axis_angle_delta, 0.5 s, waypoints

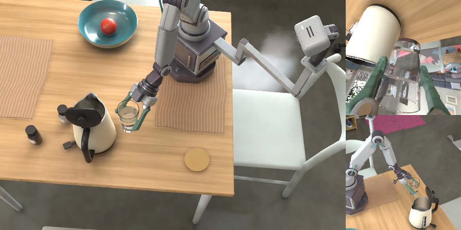R 442 113 203, 70 -2 -71, 4 100 1, 74. Camera 802 611 1351, -37 -31 -88, -71 70 5

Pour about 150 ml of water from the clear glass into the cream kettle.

position: -1.3 -4.8 2.5; rotation: 0.37 0.93 0.02 15.0; gripper: 6.0
